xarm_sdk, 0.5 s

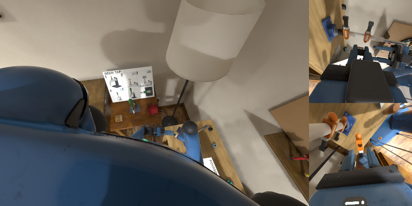R 305 -83 233, 1 -1 -100, -98 18 -1, 38. L 319 -23 163, 32 -95 0, 0 -1 100, 21. Base. Camera 90 27 996, 44 20 -87, 41 -91 0
right.set_servo_cartesian([305.2, -83.0, 233.4, -179.5, -0.4, -100.6])
right.set_gripper_position(340)
left.set_servo_cartesian([318.8, -22.8, 163.1, 90.2, -0.3, 18.8])
left.set_gripper_position(190)
base.move(0.0, 0.0, 0.0)

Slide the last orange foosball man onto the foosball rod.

right.set_servo_cartesian([256.5, -140.0, 233.4, -172.4, -7.5, -97.8])
left.set_servo_cartesian([324.5, -24.5, 170.1, 89.7, -0.4, 17.8])
left.set_gripper_position(0)
base.move(0.1, 0.0, 0.0)
